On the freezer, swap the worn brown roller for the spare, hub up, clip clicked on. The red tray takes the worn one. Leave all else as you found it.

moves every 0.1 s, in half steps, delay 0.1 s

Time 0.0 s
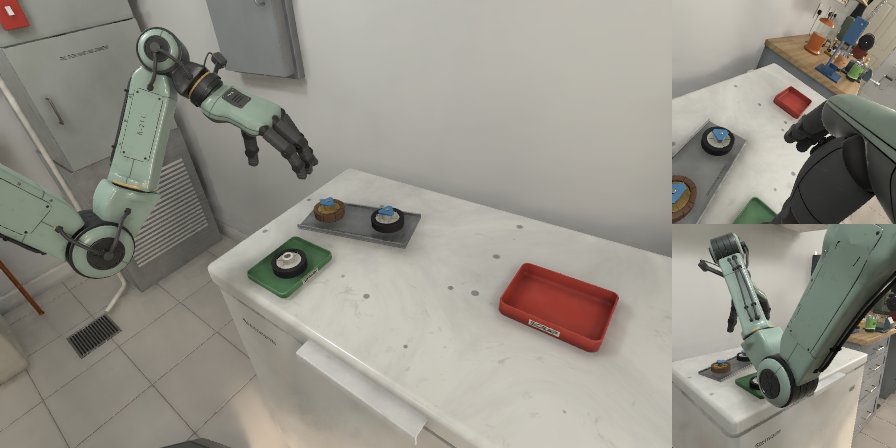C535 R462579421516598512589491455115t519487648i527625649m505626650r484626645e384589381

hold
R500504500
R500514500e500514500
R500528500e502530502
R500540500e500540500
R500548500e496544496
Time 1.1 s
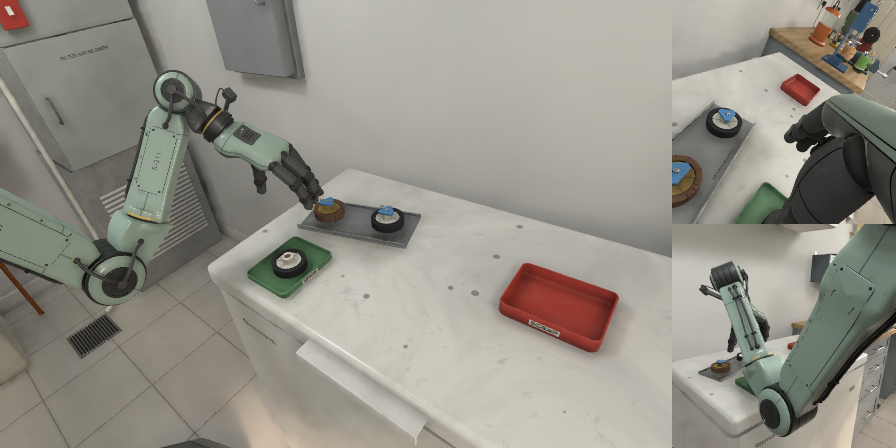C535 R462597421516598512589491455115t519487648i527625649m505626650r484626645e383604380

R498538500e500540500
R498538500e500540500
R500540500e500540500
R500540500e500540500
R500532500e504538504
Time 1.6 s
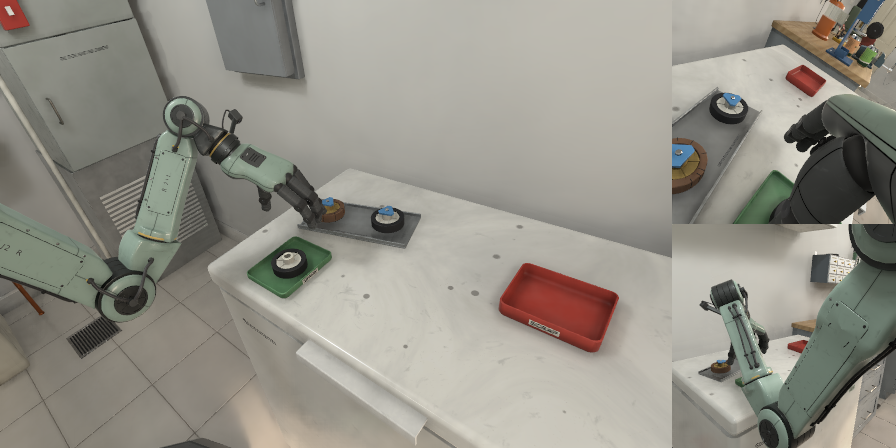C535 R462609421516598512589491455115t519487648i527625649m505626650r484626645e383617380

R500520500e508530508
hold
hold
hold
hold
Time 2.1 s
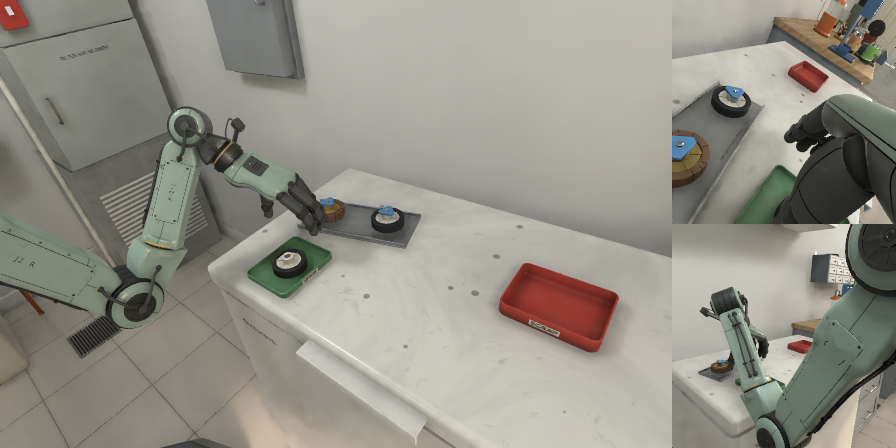C535 R462611421516598512589491455115t519487648i527625649m505626650r484626645e384621381

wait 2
Ri498500500m500489500r500496501
Ri496500500m500459491r500473498
Ri494500499m501435465r501433476
Ri494500499m503443447r502430446
Rm501470456r503456440
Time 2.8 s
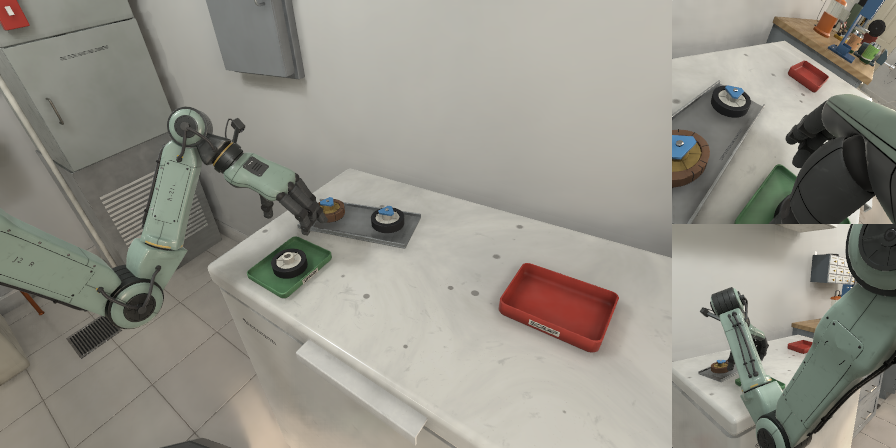C535 R462611421516598512589491455090t519487648i523624649m507569628r484574634e384621381

Rm501492475r502488459
Rm501499490r501501486
Rr500500495
Rm500500498
hold
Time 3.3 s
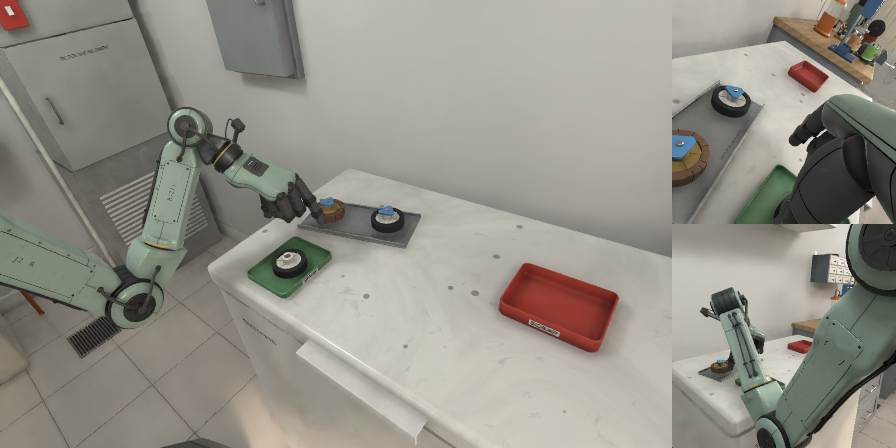C535 R462611421516598512589491455083t519487647i519625648m508553590r487549581e384621381

hold
R504500506500498500500t500501501i500492502
R506500514498496500500t500505501i500489502
R510500520498492502500t500508501i500487501
R512500524498490504500t500510501i500489500
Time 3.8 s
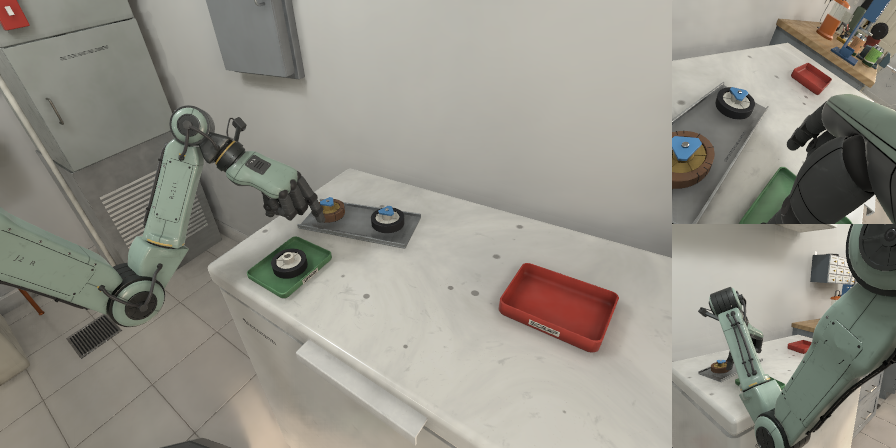C535 R463611424515598511590491458073t520491648i519613650m508553590r486548580e385620382

R514498526496488502500t500510501i500490500
R516496530496486502500t500507500i500490497
R516496530496484504500t500505499i500489491
R516496528496482504500t500503498i501490486
R514498528496482504500t499506499i502491484
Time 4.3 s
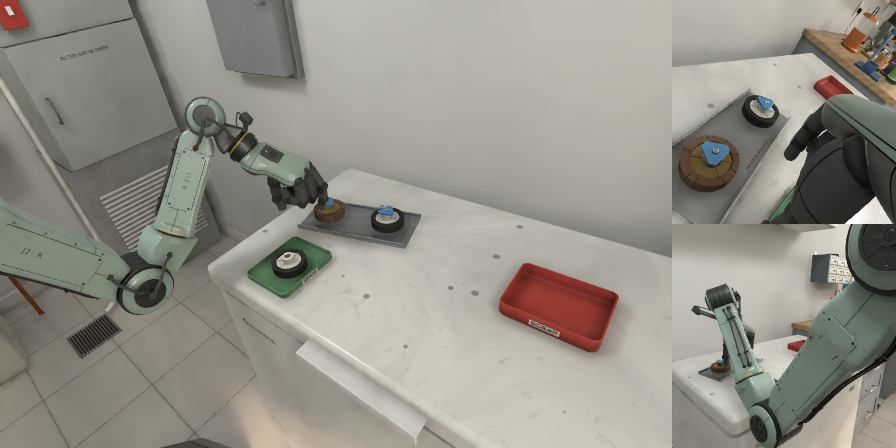C535 R468611432510599509596493472052t520503649i520595641m508553590r486548580e390617386

R512498528496482504500t500508499i501497492
R514496528496482502500t500509495i501496495
R514496526496482502500t501510488
R514498526496484504500t502511482
R514500528496484504500t502510486
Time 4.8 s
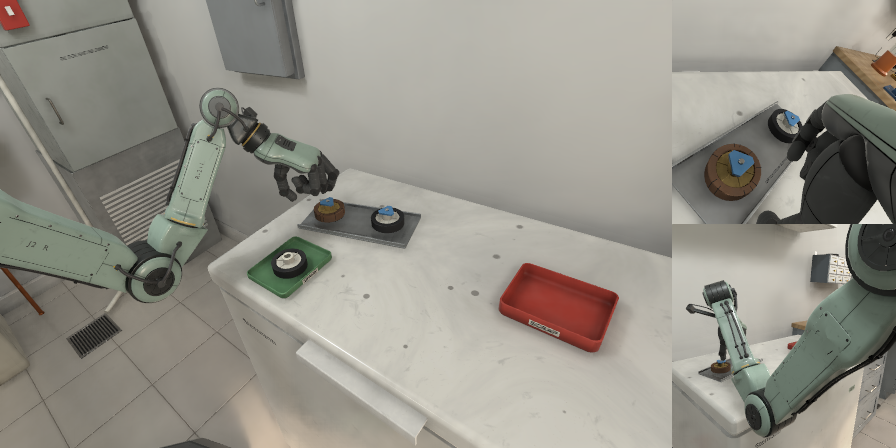C535 R471610439505600505599496488033t521519637i522588630m508553590r486548580e394613390

R516500530496482504500t499504502i501495499m500500498r500501499
R516502530496482502500t499498503i500499500m500500499r500501500
R514506528496486502500t500501496i500501500
R512510526498488502500t501504495i500498499m500500499r500500499
R510514520498488502500t501499497i500501500m500500501r500500501
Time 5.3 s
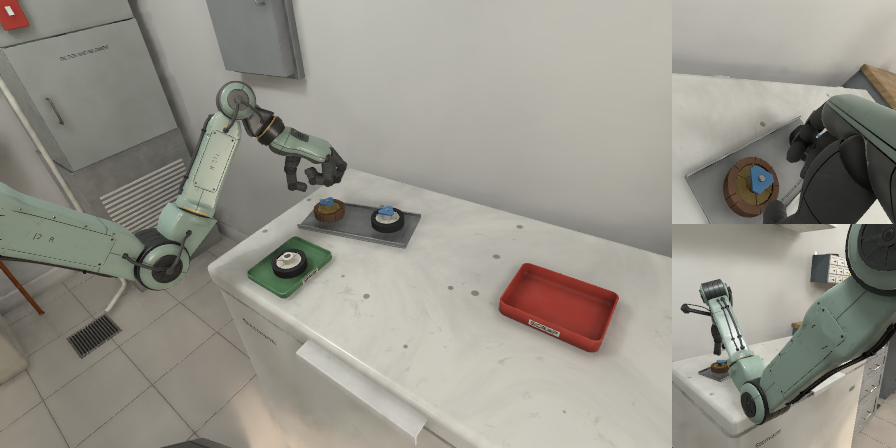C535 R475612447501600501600499504026t521524631i522587630m508553589r486549579e398609393

R506518512498492502500t501501498
R502516506500496500500
R500512502
R500506500
hold
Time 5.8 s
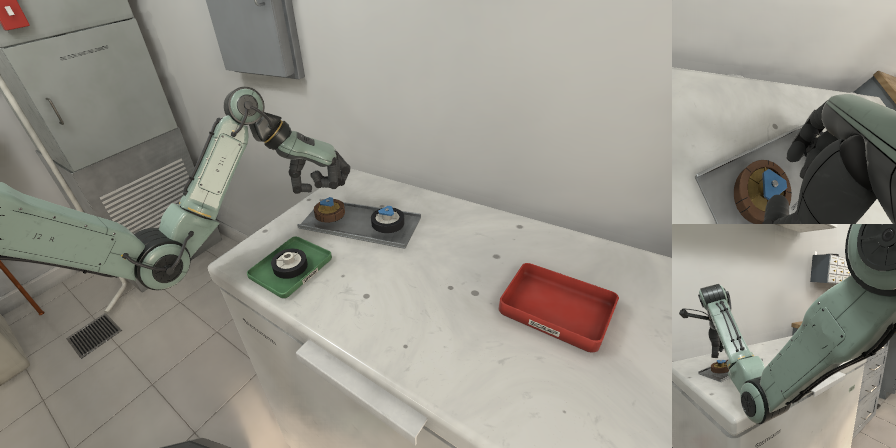C535 R476615449500600500600500508026t522525629i522587630m508553590r486549580e398610393

hold
R504512496
R508522494
R508528494
R504530496500498500500t500502500i500499500
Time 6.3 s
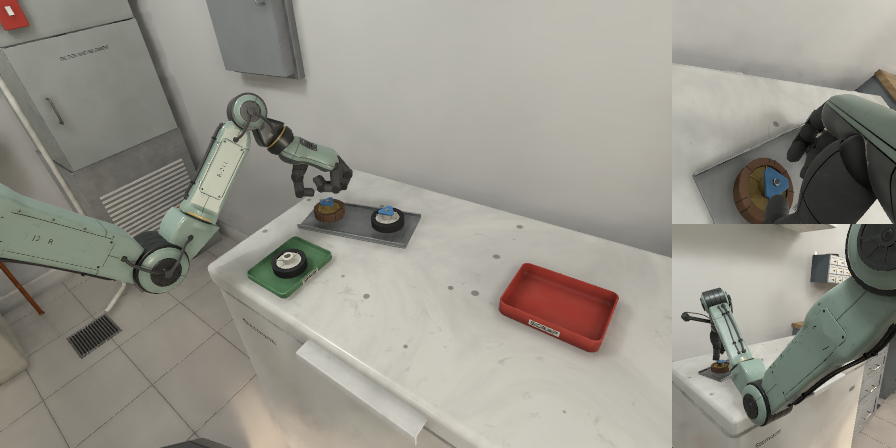C535 R477618448500600500600500508026t522525629i522587630m508553590r486549580e398610392

R500528500t500505500i501495500
R500520500500500500500
R500510500t500504500i501495500
Ri500495500
Rt500502500
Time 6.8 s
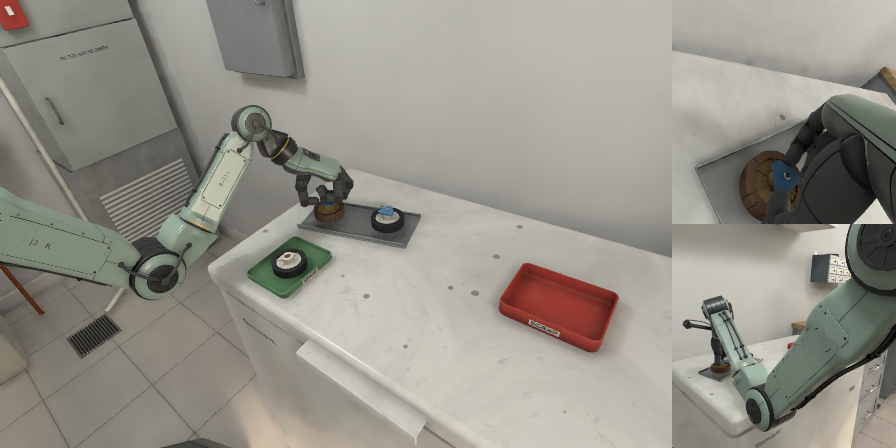C535 R478624448500600500600500508017t522531629i523581630m508553590r486549580e396612390

Rt500502500i500495500
Rt500503500i500500501
Rt500503500i500501500
Rt500504500
Rt500502499i501495498m500500499r500500499
Rm500500497r500500497
R500498500m500500496r500500496
R500494500t500503499i501495499m500500496
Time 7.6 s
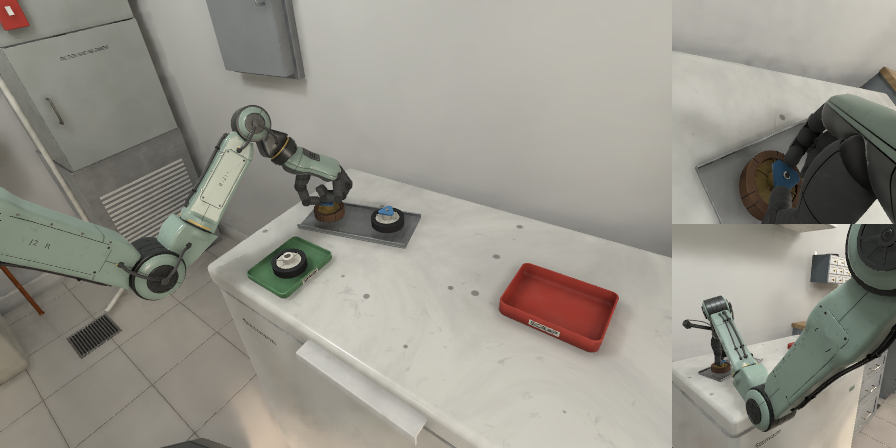C535 R478624448500600500600500508013t523534629i523579630m508553589r486549579e396612390

R498492500t500504498i501494498m500500496r500500497
R498492500t500505498i501494498m500500497r500501497
Rt500506498i501492497m500500497r500501497
R500494500m500500497r500501497
Rt500507497i501491496
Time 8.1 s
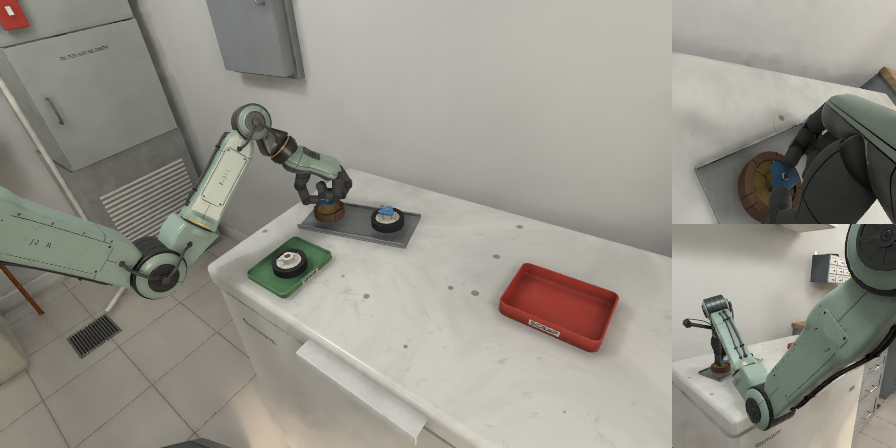C535 R478623448500600500600500508013t523534629i524579631m508553583r486550574e397612390

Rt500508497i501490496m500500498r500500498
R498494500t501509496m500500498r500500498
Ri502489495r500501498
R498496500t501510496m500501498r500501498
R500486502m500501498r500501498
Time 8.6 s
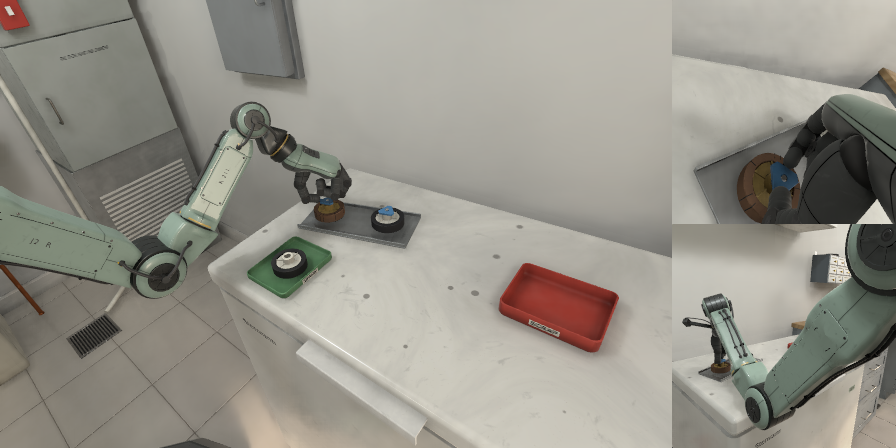C535 R478622448500600500600500508013t523533629i523578632m508553579r486551570e397612390

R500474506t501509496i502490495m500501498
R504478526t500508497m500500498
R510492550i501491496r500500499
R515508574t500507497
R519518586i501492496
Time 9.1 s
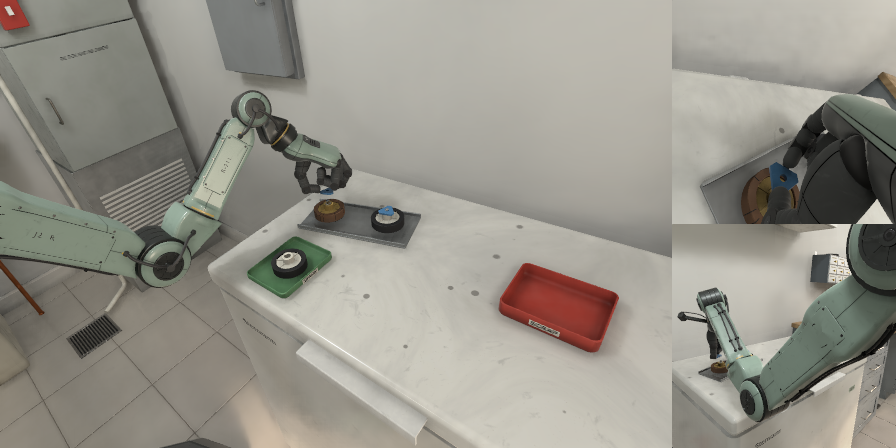C535 R479618454500600500600500508013t523533629i523578631m508554576r486551568e399608395

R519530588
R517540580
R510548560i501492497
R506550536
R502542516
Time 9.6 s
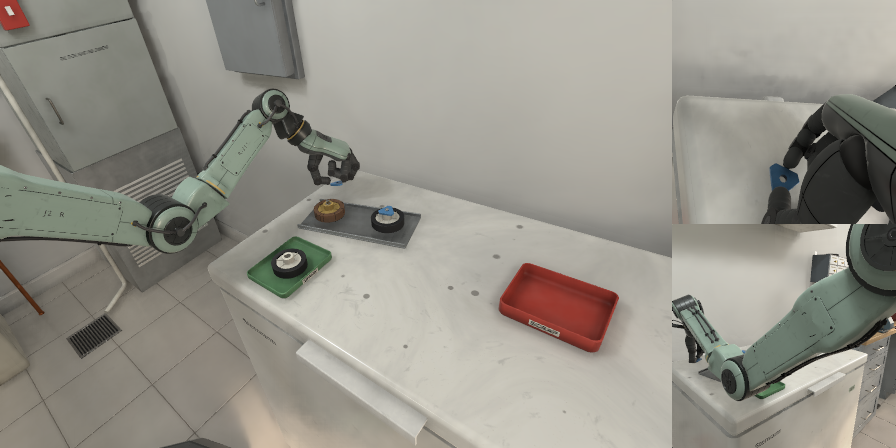C535 R483627475499600499600501508014t523533629i523578631m508554576r486551568e402598406

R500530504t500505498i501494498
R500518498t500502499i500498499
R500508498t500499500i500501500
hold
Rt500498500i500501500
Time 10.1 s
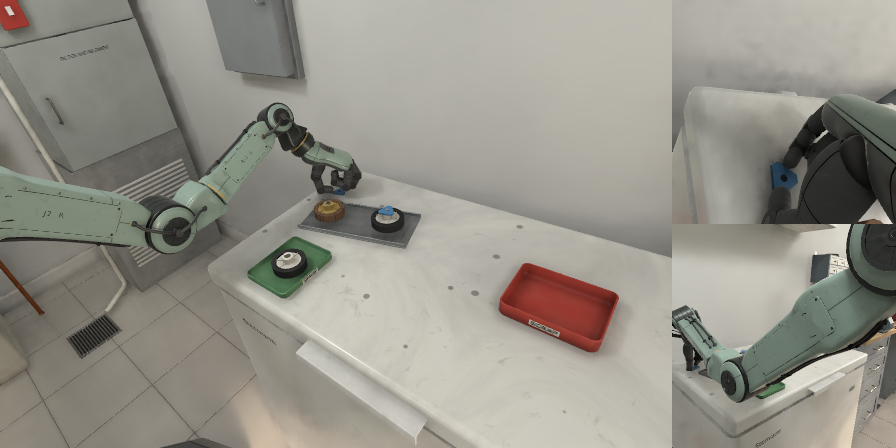C535 R483635477500600500600500508014t522533629i523578631m508554576r486551568e401599406

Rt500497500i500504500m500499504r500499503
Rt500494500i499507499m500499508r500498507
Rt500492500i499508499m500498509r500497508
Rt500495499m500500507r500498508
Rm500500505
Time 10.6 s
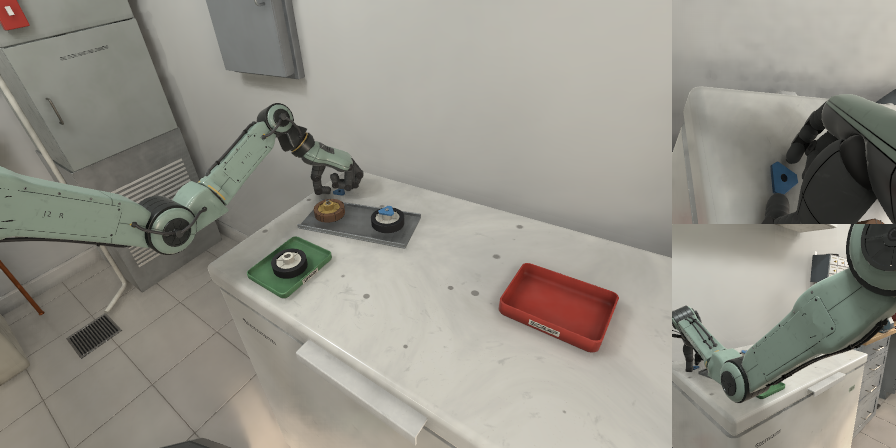C535 R483635477500600500600500508025t522525629i522586631m508552585r486548575e401599406

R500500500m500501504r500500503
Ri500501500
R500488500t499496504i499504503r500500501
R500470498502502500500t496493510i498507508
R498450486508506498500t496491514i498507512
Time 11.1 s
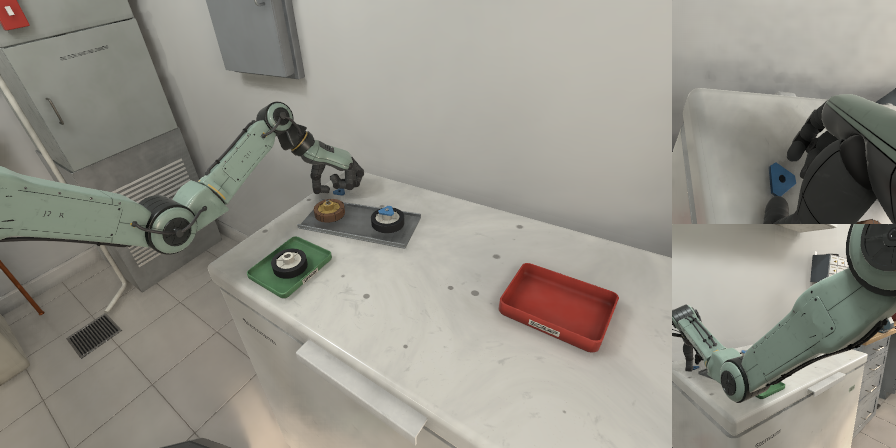C535 R483632477500600501600500508032t521521633i521592634m508553589r486548579e401599406

R494438468516512498500t498492514i498510515
R490442450522516498500t501490510i500507510
R488454438524518498500t503490506i500510506
R485468430524520498500i500507501
R485478426526520498500t502496501i500505501
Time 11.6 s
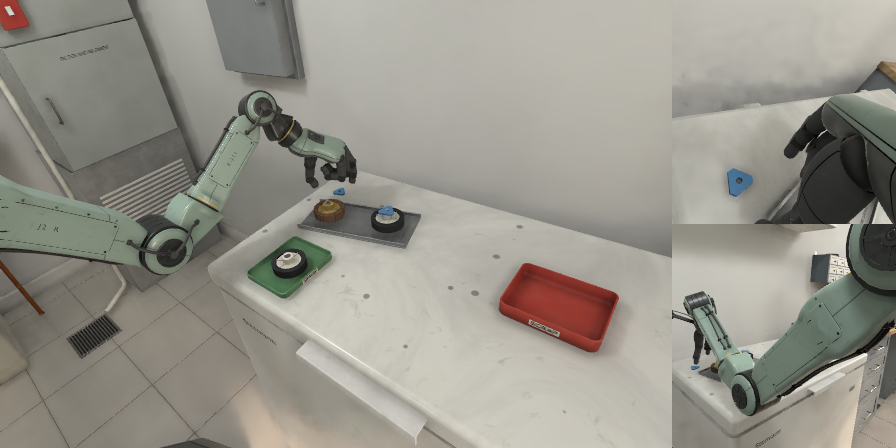C535 R481618466504598518600497494054t521506648i519606650m508553589r486548579e399605399

R485488424524520498500t500497500i500502500
R483496426520516498500t498498500
R488508442514512500500
R494518466506506500500
R498516486502502500500
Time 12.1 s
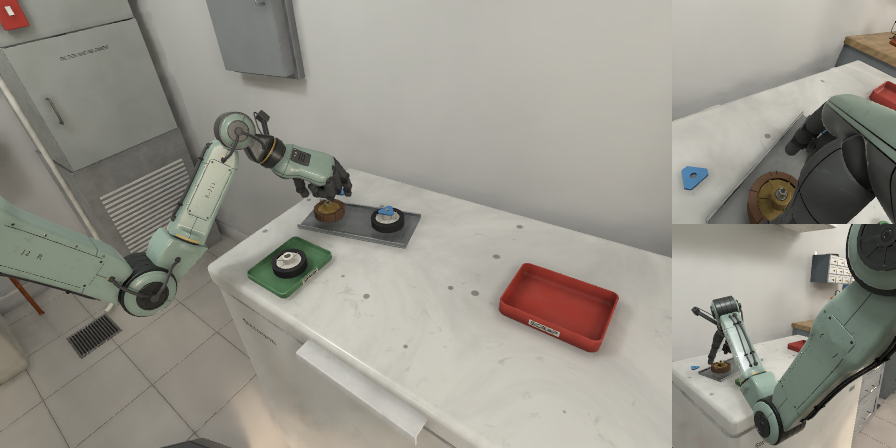C535 R478617448511593536598497479059t520503649i519609650m508553589r486548579e391618383

hold
hold
R500512500
R500524500
R500526500
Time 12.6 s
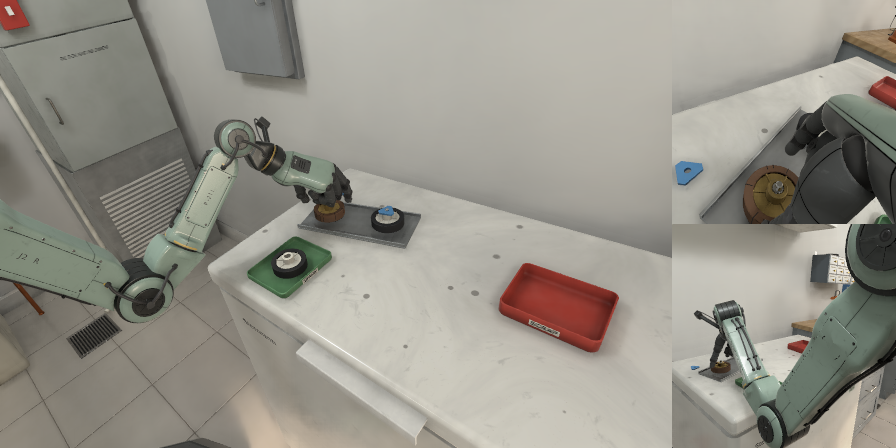C535 R478621448510593536598497479059t520503649i519609650m508553589r486548579e390619381

R500524500t500501500i500498500
R500524500t500504500i500495500
R500520500t500508500i500495500
R500510500t500507499i500495500
Rt500503500i500495497
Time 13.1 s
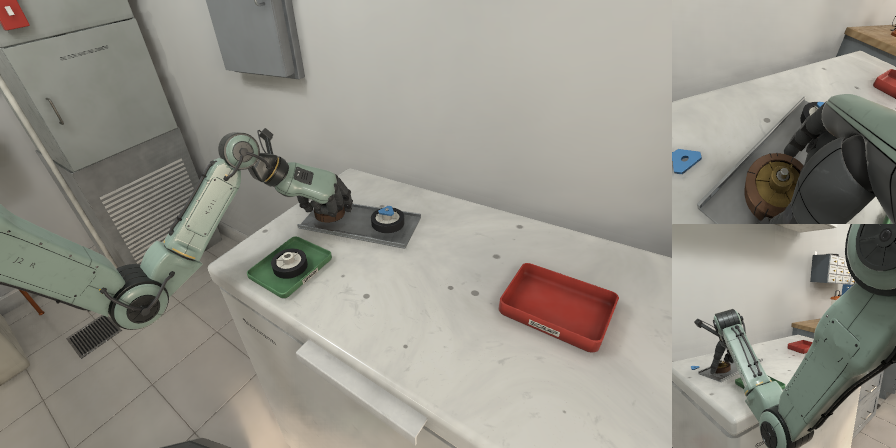C535 R478626448510593536598497479050t520510649i519604650m508553589r486548579e388620379

Rt500502498
Rt500503499i500498501
R498500500t500506500i501494502m500500498r500501499
Rt500509501i501490502m500500496r500500496
Rt500510501i501488500
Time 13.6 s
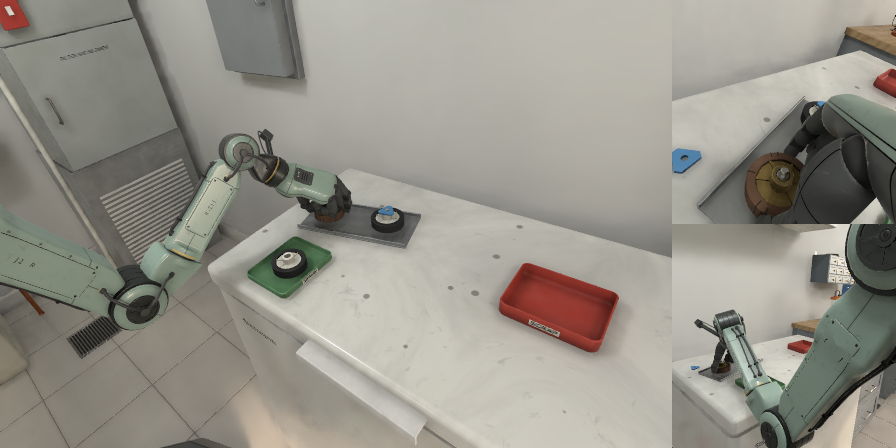C535 R478626448511593536598497478045t520512648i520601650m508553587r486549578e388620379

Rt501510500i501488500m500500496r500500496
R500498500i501488499m500500496r500500497
R500484500m500500496r500500497
R500466500t500510499m500500496r500501497
R500452500t500511499m500500496r500501497
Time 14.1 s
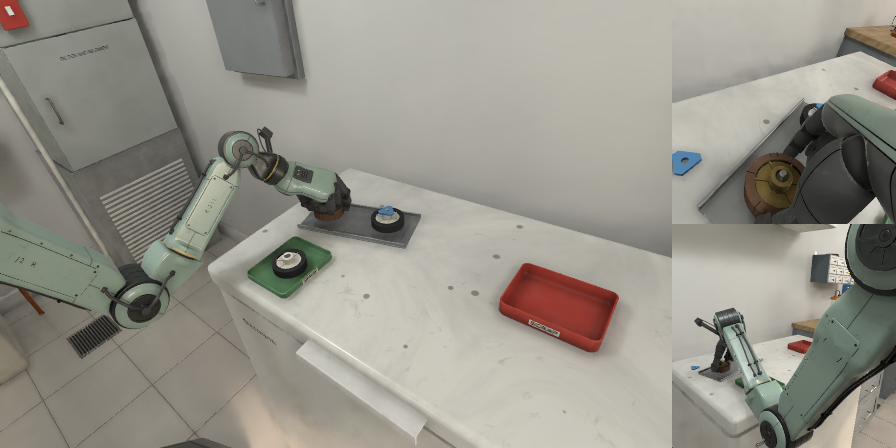C535 R478623448510593536598497479045t520513649i520600650m508553581r486549572e389620381

R500446500
R508448494m500500497r500501497
R520452484500502500500
R540460462m500501498r500501498
R562466444500504500500
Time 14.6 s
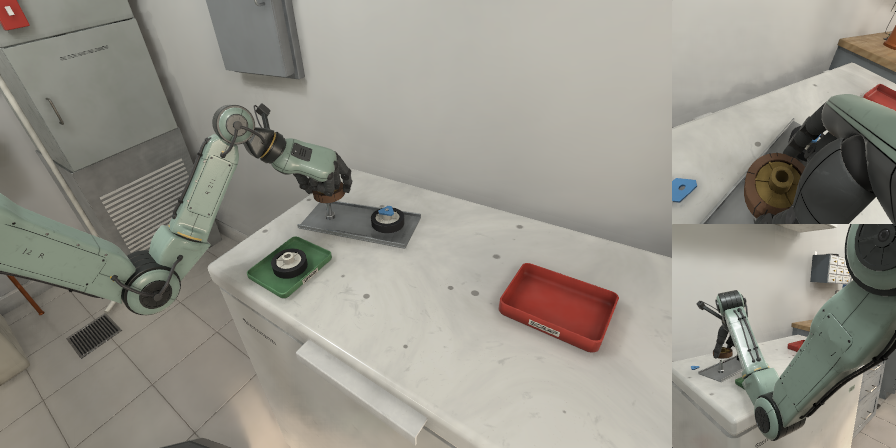C535 R481610445511593536597497478045t520512648i520600650m508553577r486550569e394616384

R574476433t501511500r500502499
R575482431500504500500
R575488429500506500500
R575490429500506500500
R577492429500506498500
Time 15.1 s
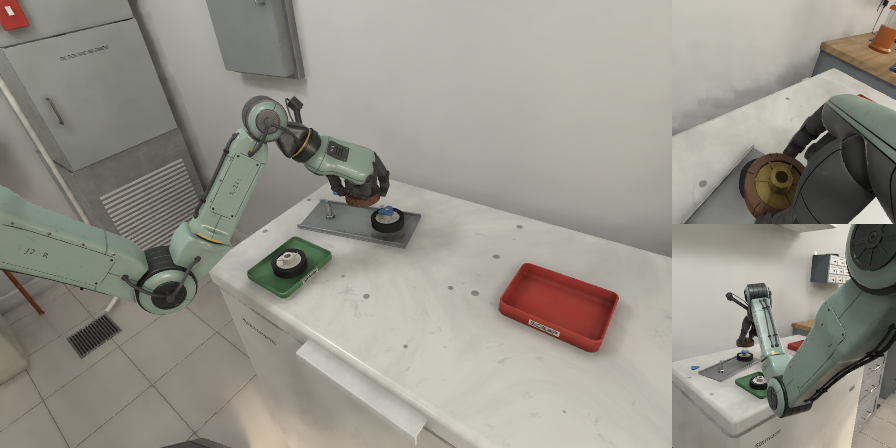C535 R504605425512593536596498473046t520512649i520600650m508554576r486552567e409610377

R577494431500508498500
R575496431500508500500
R575498429498508498500
R575500429498508498500
R575502431500508498500t502512499
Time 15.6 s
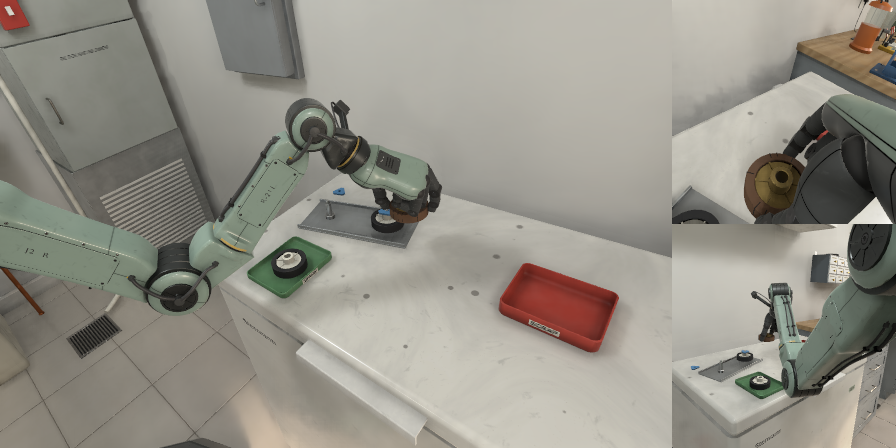C535 R526604405514593534594498467046t520512649i520600650m508554576r486552567e421603370

R577504429500508498500
R577504429500508498500
R575506431500506498500
R575508431500506498500
R575510431500508498500
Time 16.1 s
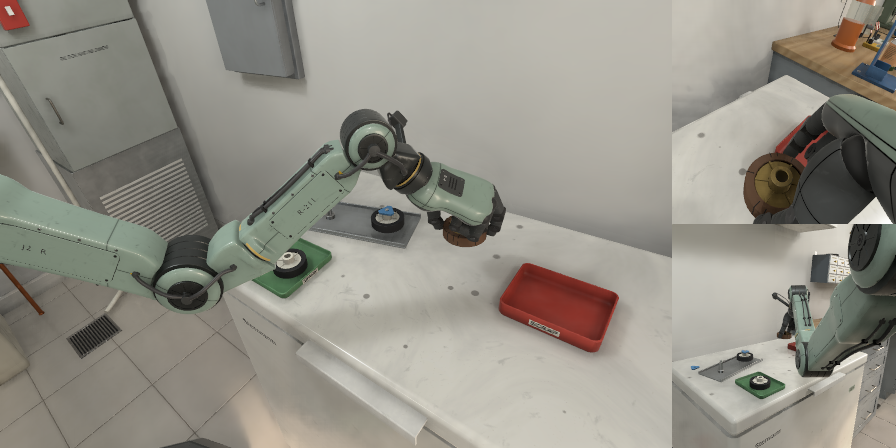C535 R545606387515593534593499462045t521512649i520600650m508554576r486552567e430595363

R575512431500508498500
R572516435500506496500
R568520439500506496500
R558524448
R548524458498504498500
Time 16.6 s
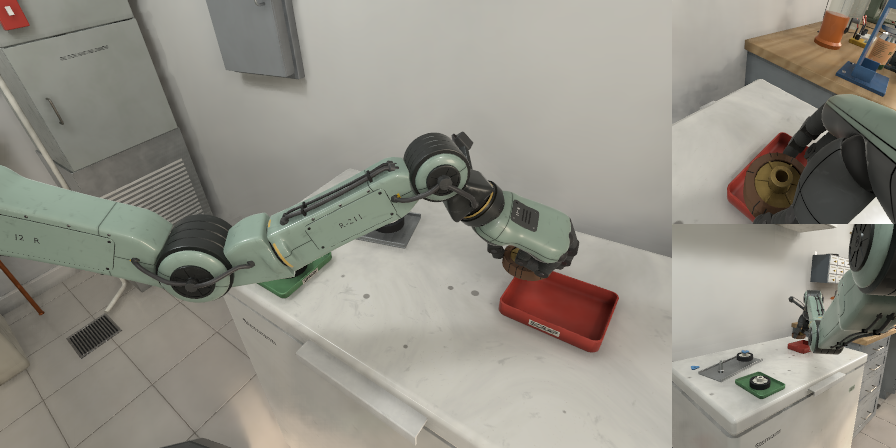C535 R567611368517593533590499457045t521512649i520600650m508554576r486552567e444578353

R540526468
R528528478
R514532488500502498500
R506524498
hold
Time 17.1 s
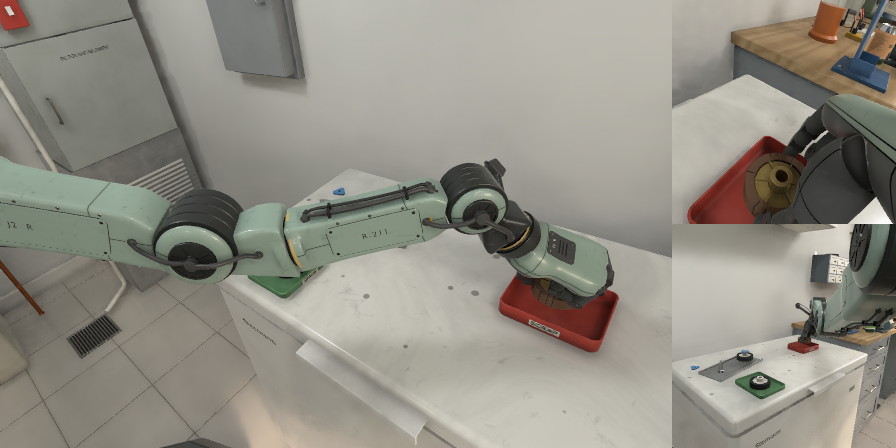C535 R573619362518593533590499456045t521512649i520600650m508554576r486552567e448569350

hold
hold
R500510502
R502522504
R502528504
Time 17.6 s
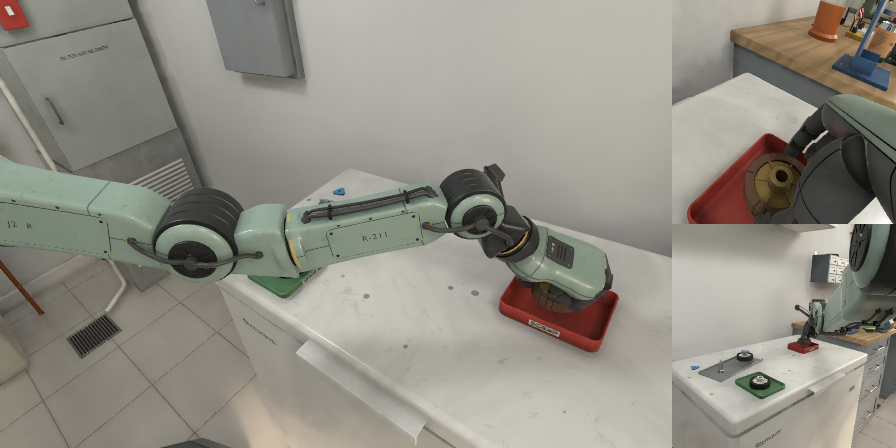C535 R574622363518593533590498456045t521512649i520600650m508554576r486552567e448568351

R502526502
R500526500
R498524500t500508500i500492500
R498516500t500503500i500497500
R500506500t500500501i500500501
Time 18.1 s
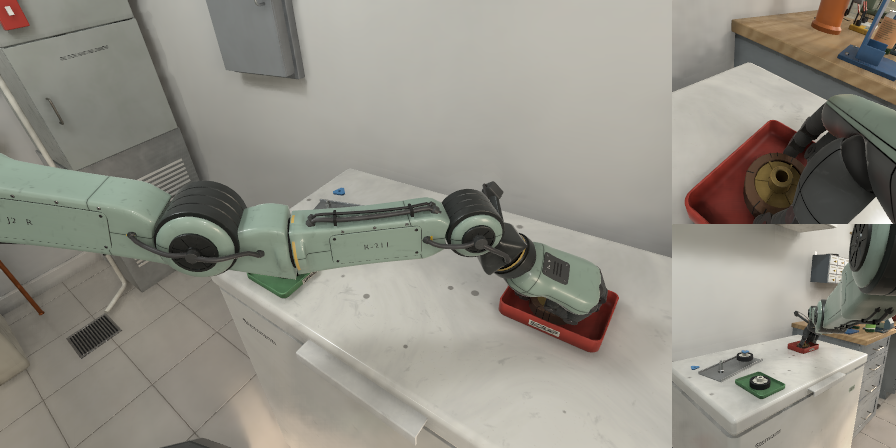C535 R574628363518593533590498456046t521512649i519600650m508554576r486552567e449566351

Rt500499500i500501500
hold
Rt500499500i500501500
Rt500497500i500503500
Rt500496500i500504500
Rm500499503r500499502
Rt499498500m500499507r500497507
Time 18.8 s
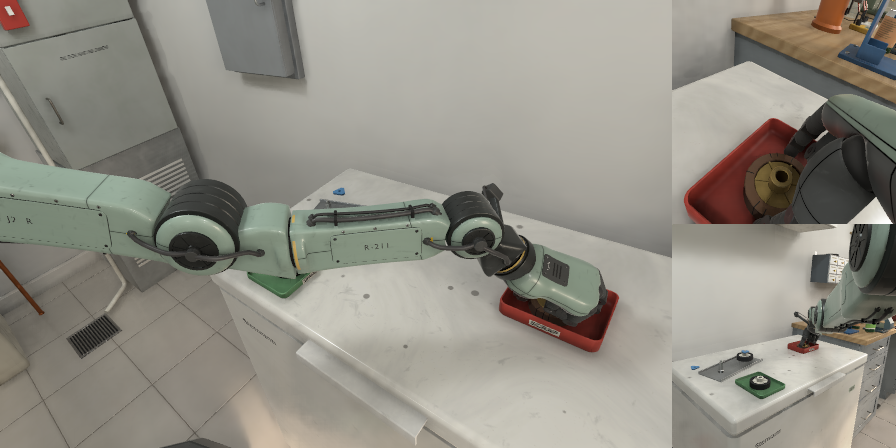C535 R574628363518593533590498456053t521507649i519605650m508554576r486552567e449566351

R500496500m500500507r500497508
R500482500t499497500i500503500m500500507r500498508
R498466500m500500506r500499505
R492456502i500503500m500499505r500500504
R486454506500498500500r500500502
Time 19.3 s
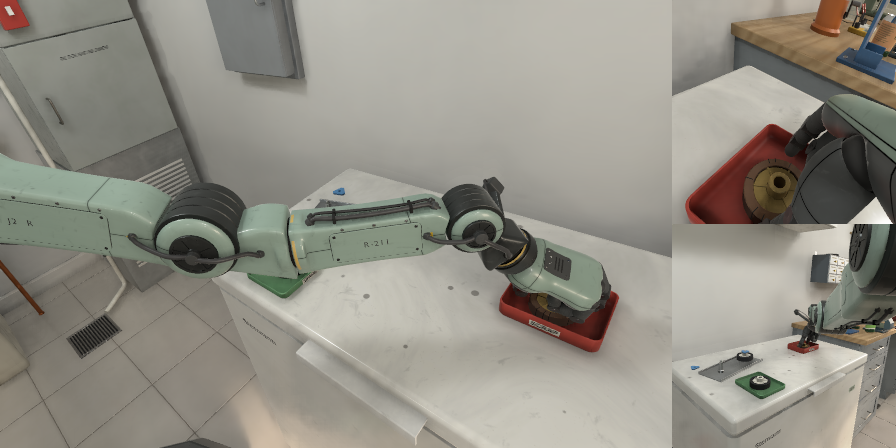C535 R574624363519593533590498456057t520504649i519608650m508553586r486549578e449568351

R474462510500496500500t500499500m500500502
R462474514500496500500
R456480516500496500500
R452482518500494502500
R442484522500492502500
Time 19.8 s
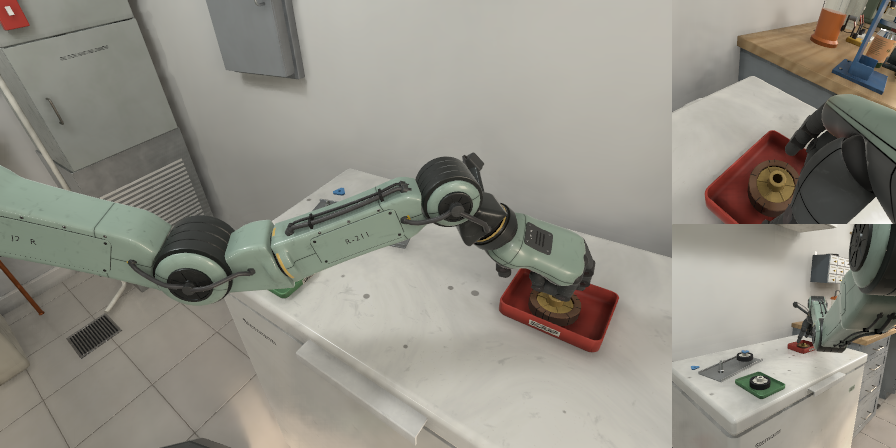C535 R566615365519593532591496458059t519503649i519609650m508553590r486549579e442581352

R432484525502492502500
R422486529502490502500
R412488535500486502500
R406490537500484502500
R404492537500486502500
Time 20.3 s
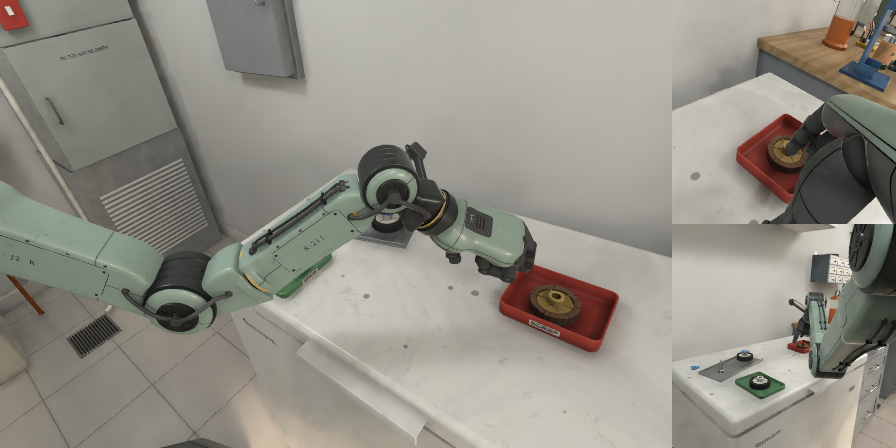C535 R546611373516593534594496466059t519503649i519609650m508553590r486549579e430598354

R404496535500484502500
R406496537502482502500
R404498537502484504500
R404500535500484504500
R404502537500482504500
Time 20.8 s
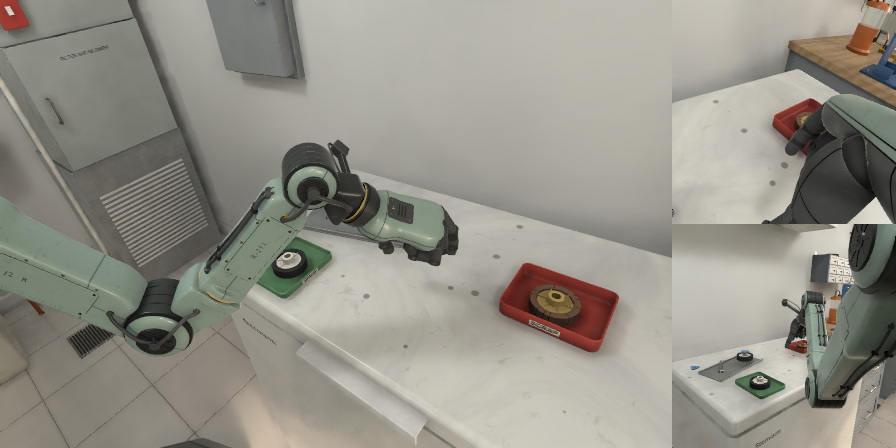C535 R516609383511593536598496480059t519503649i519609650m508553590r486549579e412613356

R406502537500482504500
R406504537500484502500
R404506537502484502500
R404510535502484504500
R406512537500486504500
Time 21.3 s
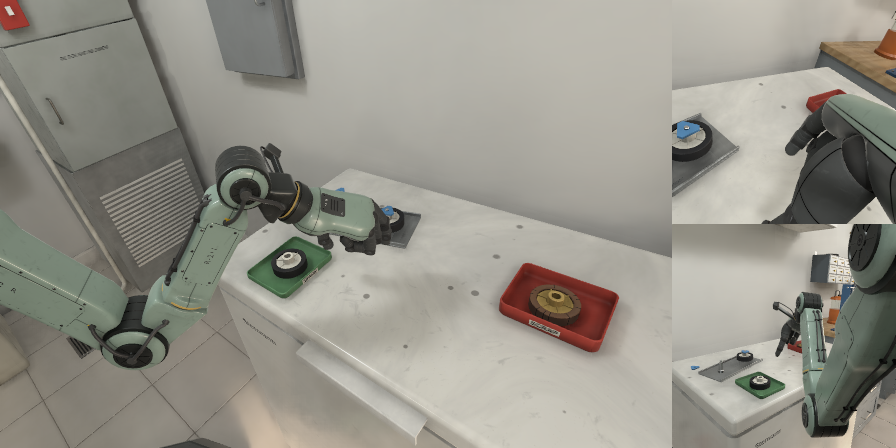C535 R489610393505593537600496495059t519503649i519609650m508553590r486549579e396622357

R406514537500486502500
R406518537500486502500
R410524535500488502500
R418530531500492502500
R440534522502494502500
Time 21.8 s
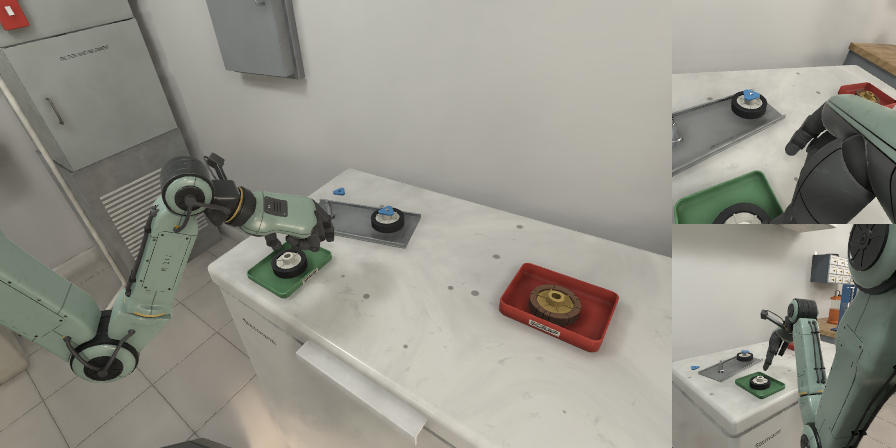C535 R464615403501593537600496506059t519503649i519609650m508553590r486549579e377629356

R468534512
R488526504500496502500
hold
hold
hold
